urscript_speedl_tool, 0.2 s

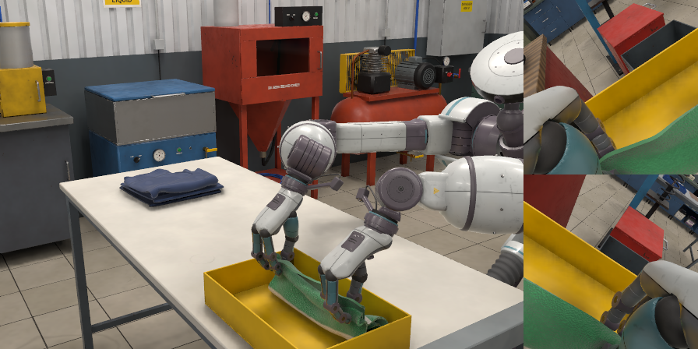R 30 566 1190, 6 100 4, -85 8 -53, 4, tips 23 43 154, 35 67 155, 7 66 155. L 152 567 989, 6 100 5, 85 -7 52, 5, tips 22 -43 153, 28 -69 155, 6 -67 154. Base. Camera 658, 0 29 96, 100 1 0

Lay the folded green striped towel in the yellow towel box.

speedl(in_tool([0.002, 0.059, 0.050, 0.02, 0.00, 0.00]), a=5) # right
rq_move(255) # right
set_thumb([0.000, 0.000, 0.000]) # right
set_index([0.000, 0.000, 0.000]) # right
set_middle([0.000, 0.000, 0.000]) # right
speedl(in_tool([-0.003, -0.058, 0.052, 0.00, 0.00, 0.00]), a=5) # left
rq_move(255) # left
set_thumb([0.000, 0.000, 0.000]) # left
set_index([0.000, 0.000, 0.000]) # left
set_middle([0.000, 0.000, 0.000]) # left
set_base([0.000, 0.000, 0.00])
